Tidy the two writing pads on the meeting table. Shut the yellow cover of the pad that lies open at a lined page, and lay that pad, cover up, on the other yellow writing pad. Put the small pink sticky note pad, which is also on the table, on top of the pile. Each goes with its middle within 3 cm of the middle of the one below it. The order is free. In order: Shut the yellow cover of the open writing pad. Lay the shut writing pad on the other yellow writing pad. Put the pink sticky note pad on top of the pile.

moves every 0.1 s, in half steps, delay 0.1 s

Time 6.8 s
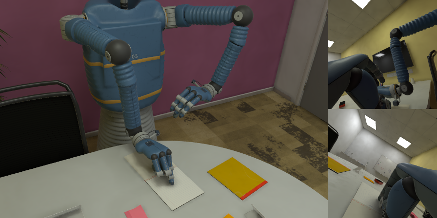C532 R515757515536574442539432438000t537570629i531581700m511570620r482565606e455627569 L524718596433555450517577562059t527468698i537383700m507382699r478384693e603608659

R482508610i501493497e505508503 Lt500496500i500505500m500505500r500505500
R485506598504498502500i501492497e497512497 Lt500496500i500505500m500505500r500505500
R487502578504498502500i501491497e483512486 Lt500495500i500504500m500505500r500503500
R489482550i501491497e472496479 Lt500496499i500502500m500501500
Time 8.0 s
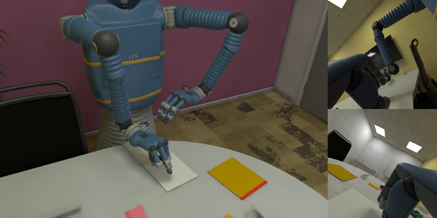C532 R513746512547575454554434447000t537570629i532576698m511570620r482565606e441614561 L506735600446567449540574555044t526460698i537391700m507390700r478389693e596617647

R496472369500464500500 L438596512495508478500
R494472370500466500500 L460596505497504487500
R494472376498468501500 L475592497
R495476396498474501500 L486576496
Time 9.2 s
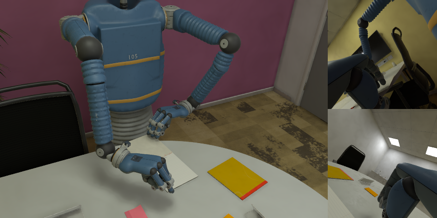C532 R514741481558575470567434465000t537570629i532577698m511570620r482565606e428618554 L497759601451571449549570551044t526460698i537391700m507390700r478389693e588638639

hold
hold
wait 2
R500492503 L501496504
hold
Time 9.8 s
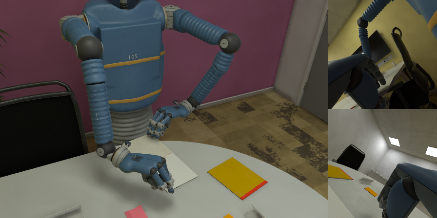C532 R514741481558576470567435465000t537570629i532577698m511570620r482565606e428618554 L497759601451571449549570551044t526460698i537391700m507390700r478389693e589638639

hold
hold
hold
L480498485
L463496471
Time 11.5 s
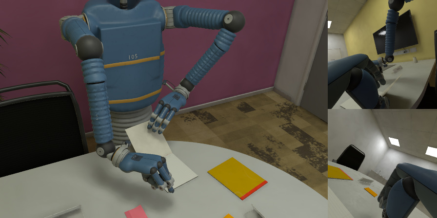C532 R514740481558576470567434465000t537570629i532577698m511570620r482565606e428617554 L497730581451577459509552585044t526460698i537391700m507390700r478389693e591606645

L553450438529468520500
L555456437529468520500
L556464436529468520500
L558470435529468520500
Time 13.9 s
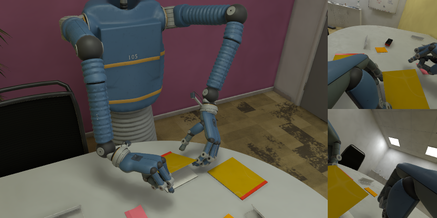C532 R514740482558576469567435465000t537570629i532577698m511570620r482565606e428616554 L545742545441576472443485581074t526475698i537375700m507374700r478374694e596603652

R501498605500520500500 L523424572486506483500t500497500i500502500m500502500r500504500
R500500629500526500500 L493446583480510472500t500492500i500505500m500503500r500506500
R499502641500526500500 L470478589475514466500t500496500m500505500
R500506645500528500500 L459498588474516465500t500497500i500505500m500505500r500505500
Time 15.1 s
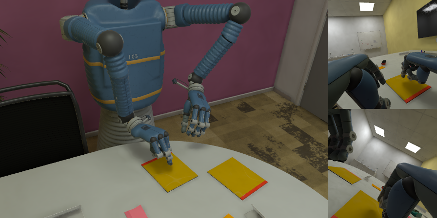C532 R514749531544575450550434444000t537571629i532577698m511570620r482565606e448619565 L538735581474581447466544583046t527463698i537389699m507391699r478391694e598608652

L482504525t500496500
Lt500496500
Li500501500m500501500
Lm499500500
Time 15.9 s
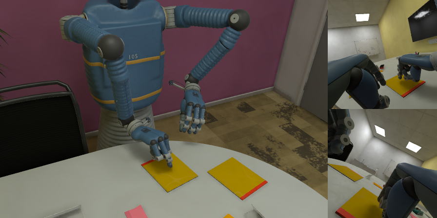C532 R514751532544575451550434444000t537571629i532577698m511570620r482565606e448620564 L535737585477579444471549582038t526457698i537393699m507393699r478392694e598611651

R496498501 L496496501
R494498499
hold
R496498501 L497498500
L497498500
hold
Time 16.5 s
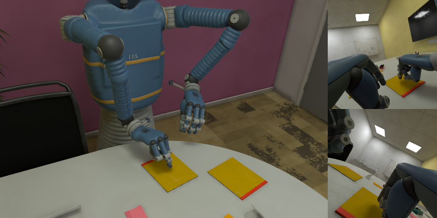C532 R513751531544575451550434444000t537571629i532577698m511570620r482565606e448620564 L535737585477579444471549582038t526457698i537393699m507393699r478392694e598611651

hold
R498512501
R497528500
R499540498
R499538498
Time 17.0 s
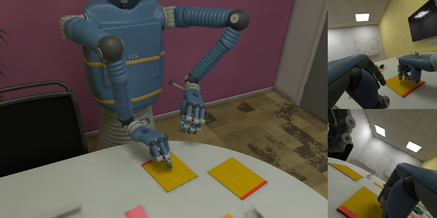C532 R513754531544575451550434444000t537571629i532577698m511570620r482565606e448624564 L535737585477579444471549582038t526457698i537393699m507393699r478392694e598611651

R498524501
R498512507500502500500
R503510529i500499500
R509510555i500498499
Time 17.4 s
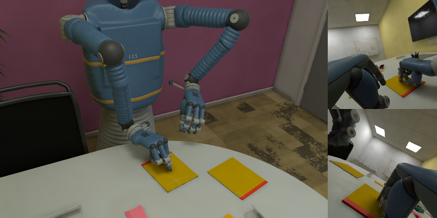C532 R513757532544575450550433444000t537571629i532579699m511570620r482565606e449626564 L535737585477579444471549582038t526457698i537393699m507393699r478392694e598611651

R516508583
R517508600503500503500 L495498504499500498500
R516506611 L488498520494502492500
R516508614e519534513 L479502538487504485500
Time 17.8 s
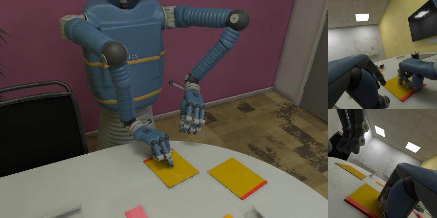C532 R516757545543575450549434444000t537570629i531580699m511570620r482565606e454628568 L535737586477579443472550582038t526457698i537393699m507393699r478392694e598612651

R517508615i501495499 L467508561480508475500
R516508608 L460514577475510469500
R513508595i501492497e510536510 L453518585471512464500e487630475
R512502575i501491497 L453528588470514463500e505650503
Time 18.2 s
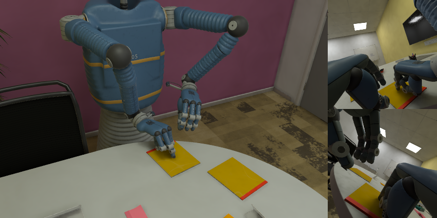C532 R519757560543575450550434443000t537571629i531583700m511570620r482565606e457634570 L531738594485575436483562577038t526457698i537393699m507393699r478392694e596626646

R506478549i502488496 L457550580472512466500e518666532
R502450522503496500500i502486495 L462572564474512472500e524668555
R497420484503492500500i501491497 L472586541482508481500e529648570
R492398449503488500500i500498499 L482590520490506490500e530622581
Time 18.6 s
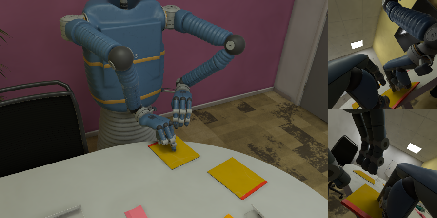C532 R520753568543576451550435443000t537570629i533571696m511570620r482565606e457630570 L525746606495566425500575566038t526457698i537393699m507393699r478392694e599654652

R488392422503482500500i500502501 L490578503e532586580
R485390406502480499500i500503501 L497560497e529556570
R484392399500478500500i500502501 L499534498e522526546
R485396403500480500500i500501500 Le514508527
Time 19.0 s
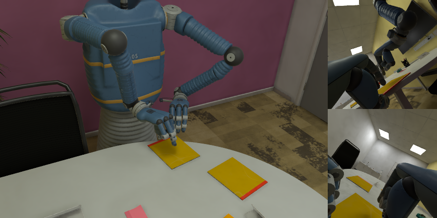C532 R519735554548576457557436449000t537570629i532576698m511570620r482565606e446607566 L524759606496564423504577564038t526457698i537393699m507393699r478392694e603667663

R490424431500486500500
R492456462
Ri499501500 L498498501
hold
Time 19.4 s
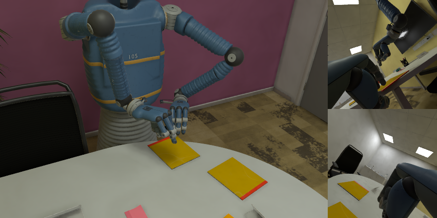C532 R518726545550577460560436452000t537570629i532576698m511570620r482565606e439594566 L524759607495564423504577564038t526457698i537393699m507393699r478392694e604667665

hold
R497498503499500498500
hold
hold
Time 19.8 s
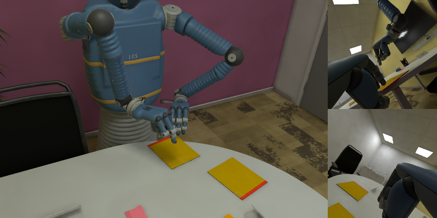C532 R518726545550577460560436452000t537570629i532576698m511570620r482565606e439595565 L524759606495564424504577564038t526457698i537393699m507393699r478392694e604667665

hold
R496464467500494500500 L497498484
R492432434500486500500 L496498467
R488404404500482500500 L495496450
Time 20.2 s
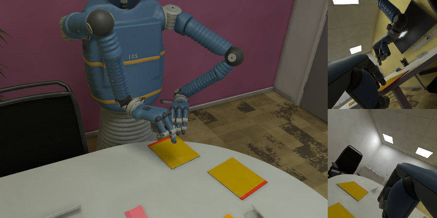C532 R518724543551576460560435453000t537569629i532576698m511570620r482565606e436591565 L524759605495564423503577564038t526457698i537393699m507393699r478392694e603666664

R483398400500480500500 L494496445t500496500i500503500m500504500r500504500
R484410415500482500500 L495496453t500495500i500504500m500505500r500505500
R488430438500486500500 L496498464i500504500m500505500r500505500
R491456461 L498496478t500496500i500504500m500505500r500505500
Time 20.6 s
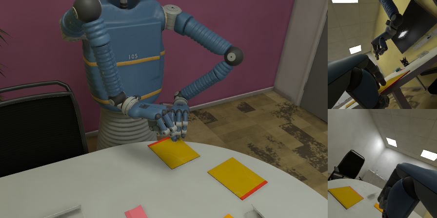C532 R516709528555577467565436460000t537569629i532576698m511570620r482565606e423577566 L523760597495564424504576564031t526453698i537396699m507397699r478396694e602664661

L498496488499500498500t500496500i500504500m500505500r500505500
Lt500496500i500504500m500505500r500505500
Lt500501500i500504500m500505500r500505500
Li500504500m500501500r500505500
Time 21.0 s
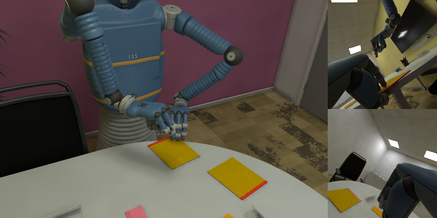C532 R516706525556577468566436462000t537569629i532576698m511570620r482565606e421575566 L523759595495564423504577564022t527449698i537401699m507402700r478403694e601664660

Li500504500r500505500
Li500504500m500499500r500505500
Li500504500r500505500
Lt500496499i500501499m500501499r500501500
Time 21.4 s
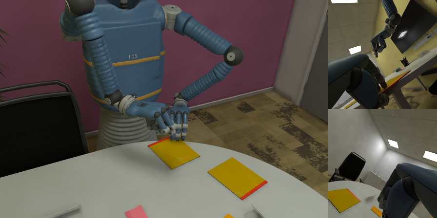C532 R516706525556576468566435462000t537569629i532576698m511570620r482565606e421575566 L523759595495564423504577564022t526452698i537405700m507403700r478409694e601664660

L498494501t501488497i500505498m500504498r500499500
L498472501t501489498m500503499
L497444497m500504499
L498412488497500500500t500492498i499506498
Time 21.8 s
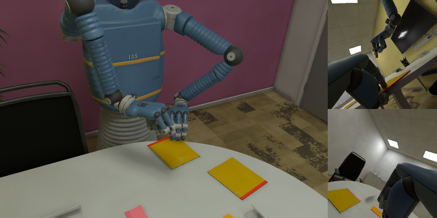C532 R516706525556576468566435462000t537569629i532576698m511570620r482565606e421575566 L523756595495564423504577563014t527445697i537406699m507405699r478409694e602662660

L496388480493500501500t500493498i499507498m500504499r500501500e524426504
L496376470490500500500t500493498i500507498m500503499e520422502
L494374461486500501500t500494499e520424502
L494378448484500500500t500494499i500504499m500502500r500501500e512426495
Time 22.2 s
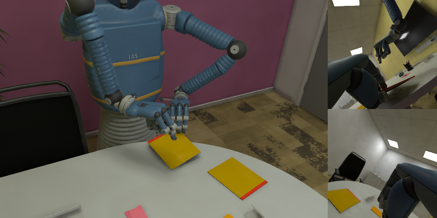C532 R516706525556576468566435462000t537569629i532576698m511570620r482565606e421575566 L523740591495561421504579561005t527441696i537412698m507408698r478410694e606650660

L493382441484500500500t500493498i500504499m500503499e508428494
L494384435486500501500t501493498i500506499m500504499r500502500
L493388438488500502500t501492498m500504499
L495404450t501492498i499507498r500502500
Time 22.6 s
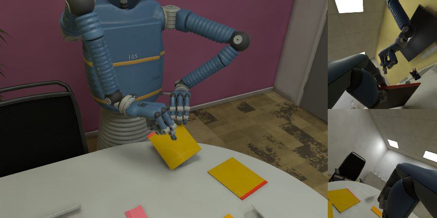C532 R516706525556576468566435462000t537569629i532576698m511570620r482565606e421575566 L522721581495556417503583555001t527438695i537413698m507410698r478412694e607638659

L495424465t501490497i499508497m501505498r500502500
L496454483t501490497i499510497
L498476494t501489497m500506498
Lt501488496i500511496r500501500
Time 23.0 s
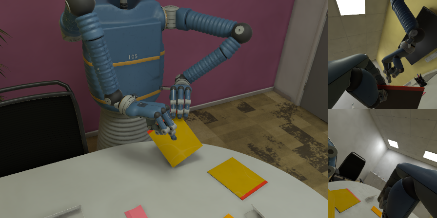C532 R516706525556576467566435462000t537569629i532576698m511570620r482565606e421575567 L522710575495554416503584554000t527438695i536413699m508411698r478414694e607630659

Lt501486496i500511496m500506498
L498496501497500500500t501485495i500512495m501506497r500501500
hold
L508488494t501486496i499512496m501507497r500501500
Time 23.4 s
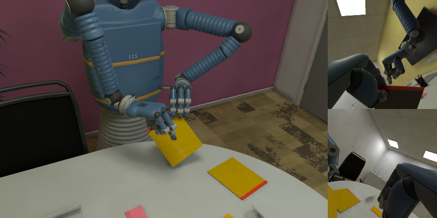C532 R516706525556576467566435462000t537569629i532576698m511570620r482565606e421575567 L522709575495553416503585553000t527437696i537413699m507411699r478415694e607630659

L527474483
L556468464t501488496i499511496m500506497
L585474449t501488496
L606484437499498498500e526450551
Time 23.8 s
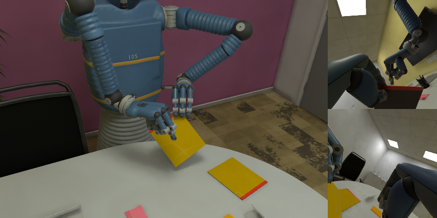C532 R516706525556576468566435462000t537569629i532576698m511570620r482565606e421575567 L527706571495553415503585553000t527438696i537413699m507412699r478415694e609623664

L619490431t501488496i500510496
L621492430
L622492428
L622492428500496500500
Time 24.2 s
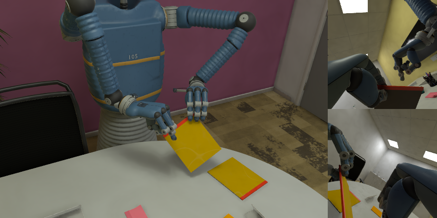C532 R516706525556576467566435462000t537569629i532576698m511570620r482565606e421575567 L549705558495553415503585553000t527438696i537413699m507412698r478415694e613617671

L621490427t500489496
L621492430500494500500
L621492430e500502500
L622492428499494498500e500508497
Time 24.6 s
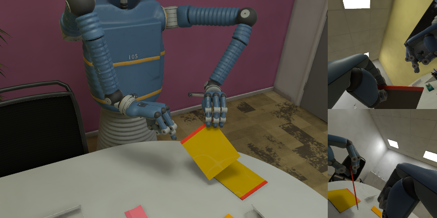C532 R516706525556576467566435462000t537569629i532576698m511570620r482565606e421575567 L566705547495553415503585553000t527438696i537414699m507412698r478415694e614613674

L621494427
L616498431
L606508437499494498500
L583522456
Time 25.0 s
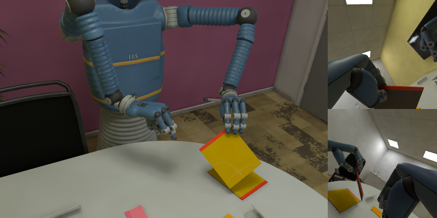C532 R516706525556576467566436462000t537569629i532576698m511570620r482565606e421575567 L586705535496553415502585553000t527438696i537414699m507412698r478415694e613615673

L550542479
L520560512502496499500
L503576544504496499500
L498586564507496499500t500490497m500506497e507546505
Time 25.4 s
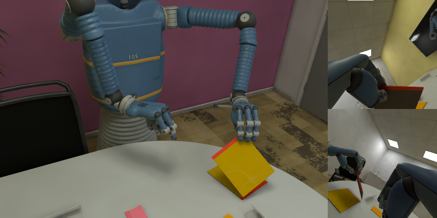C532 R516706525556576467566436462000t537569629i532576698m511570620r482565606e421575567 L595712532497554416502584554000t527438696i537414699m507412698r478415694e613620671

L499594571510498500500e509550511
L498600567510500500500
L498606558512500498500
L498604548512500498500t501488497m501506498r500501500
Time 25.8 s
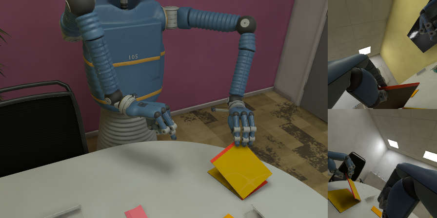C532 R516706525556576467566435462000t537569629i532576698m511570620r482565606e421575567 L595731545498558419501581558000t526440697i537415699m507413698r478415694e615628673

L499596537512500498500
L497582528510500500500t501485495
L498568520510500500500
L496548514
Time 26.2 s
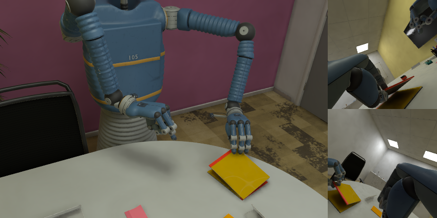C532 R516706525556576467566435462000t537569629i532576698m511570620r482565606e421575567 L596744549498561421502579561003t527443698i537414699m507414698r478416694e614637671

L496528508
hold
L497504503
hold
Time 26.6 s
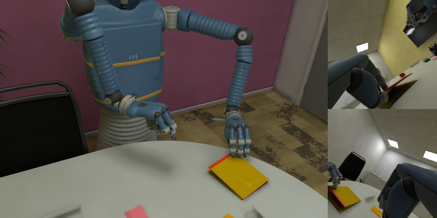C532 R516706525556576467566435462000t537569629i532576698m511570620r482565606e421575567 L596749550499560420501580560005t527444698i537414699m507413698r478416694e613640670

hold
L497496503t499485496i500506499m500504499
L497494503t499490497i500504499m500503499
L497492503t500496499i500501499m500501499
Lt500501500i500500499m500500499r500499500
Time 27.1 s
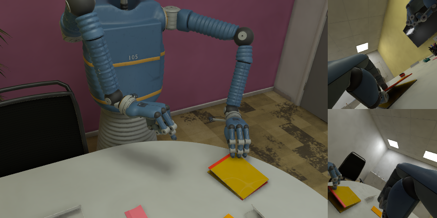C532 R516706525556576467566435462000t537569629i532576698m511570620r482565606e421575567 L596749551499561421501579561007t527445698i537413699m507413698r478416694e613639670

Lt500501500i500499500m500499500r500498500
Li500499500m500499500r500498500
hold
Lt500501499i500497500m500497500r500497500
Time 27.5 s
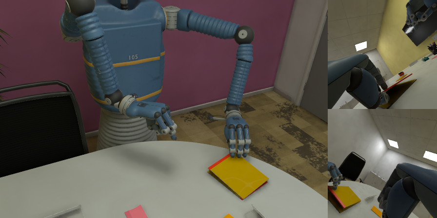C532 R516706525556576467566435462000t537569629i532576698m511570620r482565606e421575567 L595749551498563422502578563011t527448699i537412699m507411698r478415694e613637671

L497496500503500500500t500502499i500497500m500496500r500497500
L497494497506500501500t500503499i500497500r500497500
L496490493517500499500t500504500i500493501m500493501r500489500
L497488490533500499500t499504500i500492501m500493501r500489500e495434491
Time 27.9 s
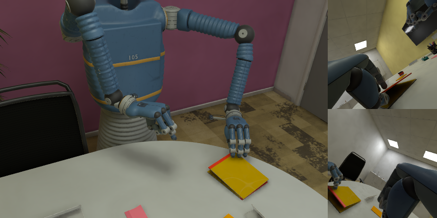C532 R516706525556576467566435462000t537569629i532576698m511570620r482565606e421575567 L596749550498565424501576565017t527451698i537408699m507407698r478411694e613635670

L496486493543500499500t499505500i500492500m500492501r500488500e490412485
L497486500548500499500t499504500i500494500r500493500e484402480
L498488510550500498500t499506499i500494500m500494500r500494500e478396479
L498488520550500498500t500506499i500495500m500495500r500495500e473402476
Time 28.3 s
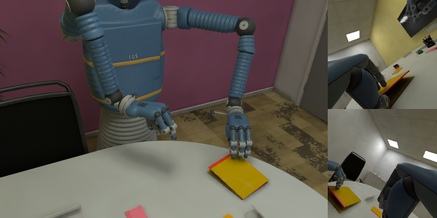C532 R516705525556576467566435462000t537569629i532576698m511570620r482565606e421575566 L595749550499580440502560580033t526457698i537398700m507398699r478397694e612619669

L497482531547500498500t500506500i500495500m500495500r500495500e469404478
L498470538543500499500i500494500m500494500r500494500e468406483
L498446535537500498500t500500501
L499426527530500499500
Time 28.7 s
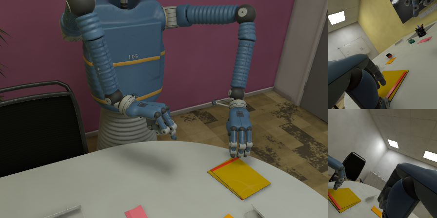C532 R516706525556576468566435462000t537569629i532576698m511570620r482565606e421575566 L596747556499593463502537593047t526463698i537391700m507391699r478390694e607602667

L499436514
L496460508512500498500
hold
hold
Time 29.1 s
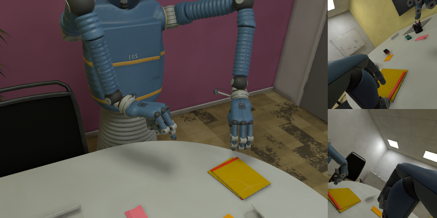C532 R516705525556576467566435462000t537569629i532576698m511570620r482565606e421575566 L596738559499596473502527596047t526462698i537389700m507389699r478388694e603592668

hold
L497496500
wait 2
L496494498
hold
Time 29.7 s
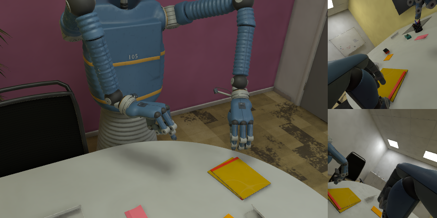C532 R516706525556576467566435462000t537569629i532576698m511570620r482565606e421575567 L596738559500597474502526597047t526462698i537389700m507389699r478388694e603591668

hold
hold
hold
Rt502503502i500503501m500500501
Rt521522510i495551507m499499523r500499511
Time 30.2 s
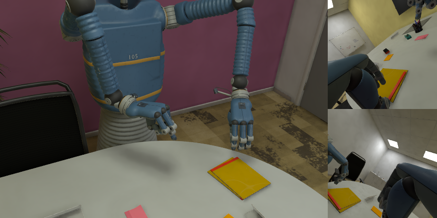C532 R516706525556576467566435462000t537570629i532577698m511570620r482565606e421575567 L596738559500597474502526597047t526462698i537389700m507389699r478388694e603591667

Rt541546512i499602494m496547571r497514553
Rt549563502i507628463m496630567r492579583
Rt535565484i514596453m499659516r489648545
Rt516551472i514549465m501612474r492645488
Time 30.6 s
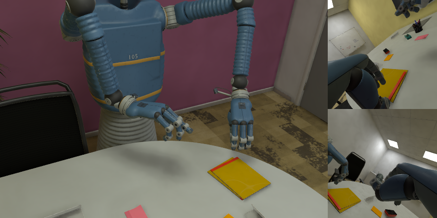C532 R516706525556576467566435462044t598646633i539717668m507716686r471682689e421576566 L596738559500597474502526597047t526462698i537389700m507389699r478388694e603591668

Rt497530479i510516484m501543474r497582462
Rt494512490i506507493m500515486r499525478
Rt496504498i503509490m500509490
R496502495503504500500t499501501 L489498506496504501500t500497500r500503500
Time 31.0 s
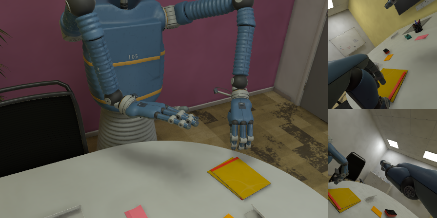C532 R516706525556576467566435462042t593666617i546725660m507742665r470731656e421575566 L596738559500597474502526596047t526462698i537389700m507389699r478388694e603591668

R491508486510510502500t500501500 L477498516488508502500t501493499i500502500m500501500
R484520474517518504500t502498501i500501498 L460502530480512504500t500498500i499500500m500499500r500503500
R477528462524526507500i500501498 L443504541472518507500t500495499i499503500m500501500
R470536454529530507500t498500501i500500499 L431504546468522508500t500500501i500503500m500503500
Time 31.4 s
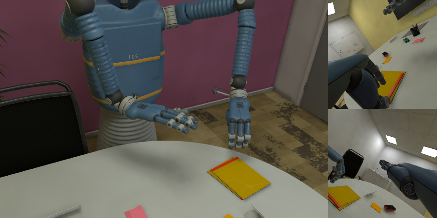C532 R513710520550581470563442449046t598663618i546725659m507744662r470731656e421575566 L590739563496593464508537593040t527456697i537391700m507390699r478392694e608596674

R468538449532534507500i500500499 L424504549464524509500t500498500i500502500m500501500
R467540447532534507500i500500499 L422504551462524510500t500492498i500504499m500502499
R466540445532534507500i501506493 L422506551462524510500t500501500i500501500m500502500
R466540445532534510500t498501500i501507491 L424506552463524512500
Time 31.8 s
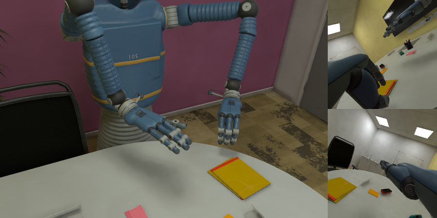C532 R509717513543587477555454430043t594665618i546722663m507744662r470731656e420575566 L579739569488585448517553583033t527452697i537395699m507392699r478392694e617610685

R467540444532536510500 L424508552463526512500m500501501
R467540444532536510500i500500499 L427508550465526511500i500499500
R467542444530536509500 L430508547466524509500
R466542443529536510500i501506493 L439506539472520510500
